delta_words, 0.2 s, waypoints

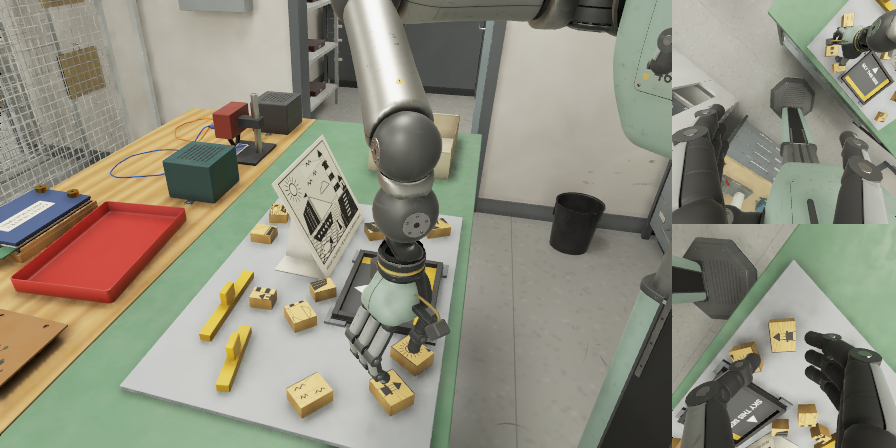R 78 508 488, 0 100 0, -86 0 -50, 51, tips 0 -36 144, 23 32 146, 0 32 146, -23 32 146. L 306 89 350, 0 100 0, -38 0 92, 126, tips 0 76 145, 23 -74 147, 0 -74 147, -23 -74 147. Base. Camera 611, 0 52 86, 100 1 0

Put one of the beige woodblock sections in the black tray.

R down 19 tipaway 0 open 2t500500501i500503501m500503501r500503501 L right 0 tipaway 0 B500500500
